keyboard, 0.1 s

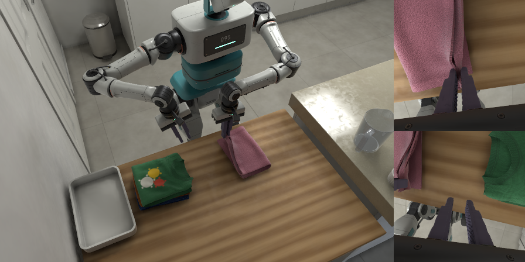R -71 1016 789, 24 97 6, -89 24 -38, 24. L 105 1090 859, -3 100 -1, -92 -3 -39, 8. Base. Camera 1952, -2 78 63, 100 2 0

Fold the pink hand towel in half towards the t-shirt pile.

L> a2 f4 s1 k1 j1 x3
